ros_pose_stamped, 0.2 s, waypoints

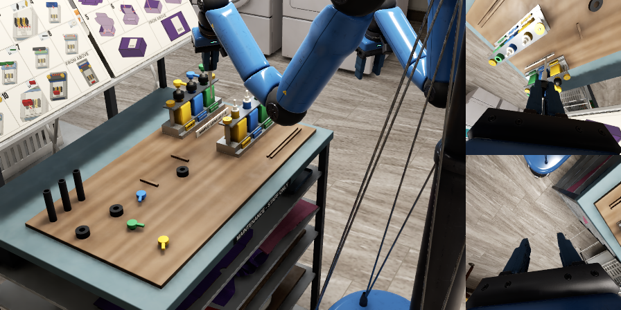R 300 -337 165, 14 -8 -99, 48 88 -1, 53. L 575 76 275, 31 -24 -92, 60 80 -1, 12. Base. Camera -419 1220 941, 53 -66 -54, -79 -61 -3
right_pose: {position: {x: 0.3002, y: -0.3366, z: 0.1652}, orientation: {x: 0.248, y: 0.966, z: -0.023, w: 0.076}}
right_gripper: {position: 0.0530}
left_pose: {position: {x: 0.5751, y: 0.0763, z: 0.2747}, orientation: {x: 0.309, y: 0.930, z: -0.065, w: 0.188}}
left_gripper: {position: 0.0117}
base: {forward: 0.0000, left: 0.0000, turn_left: 0.000}

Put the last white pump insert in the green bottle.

right_pose: {position: {x: 0.3004, y: -0.3366, z: 0.1652}, orientation: {x: 0.248, y: 0.966, z: -0.022, w: 0.076}}
left_pose: {position: {x: 0.5592, y: 0.0157, z: 0.2752}, orientation: {x: 0.361, y: 0.909, z: -0.080, w: 0.192}}
left_gripper: {position: 0.0077}
base: {forward: 0.0000, left: -0.0001, turn_left: 0.000}
